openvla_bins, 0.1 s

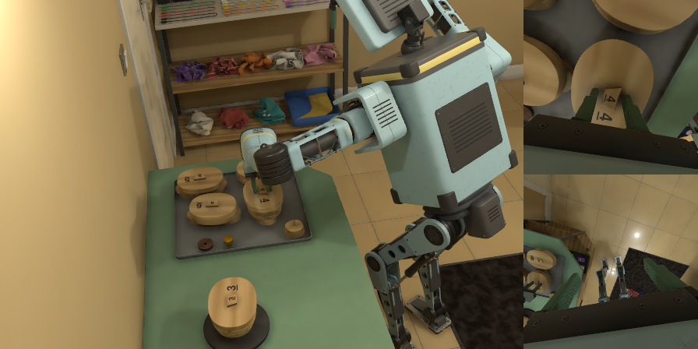R 307 -563 2208, 8 79 61, 79 -42 44, 110. L 3 48 2070, 8 79 61, 99 -15 8, 42. Base. Camera 1395, -8 -79 -61

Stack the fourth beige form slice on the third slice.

128 128 128 128 128 128 255 128 128 128 128 128 128 5 128 128 128
